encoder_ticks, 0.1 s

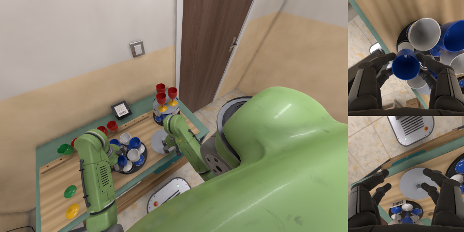R joints -4 -60 67 107 116 152 53, 283 -183 958, 0 0 -100, 38 93 0, 73, tips 18 -44 146, 18 45 146, -18 44 146, -18 -44 147. L joints -18 -43 82 76 115 154 -77, 379 103 979, 1 0 -100, 87 -49 0, 41, tips 19 28 145, 18 -29 145, -18 -29 146, -18 29 145. Torso joints 776. Base. Camera 90 -41 1612, 47 -33 -82, -57 -82 0
2000,1360,2815,3271,3371,3778,2649,73,18,-44,146,18,45,146,-18,44,146,-18,-44,147,1847,1564,2984,2910,3351,3801,1170,41,19,28,145,18,-29,145,-18,-29,146,-18,29,145,776,0,0,2048

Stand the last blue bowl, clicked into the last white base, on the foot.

2000,1361,2812,3271,3372,3777,2650,73,19,-44,146,18,44,146,-18,44,146,-18,-45,147,1846,1563,2979,2910,3363,3787,1183,25,18,16,142,18,-10,140,-18,-11,141,-18,10,140,777,0,0,2048
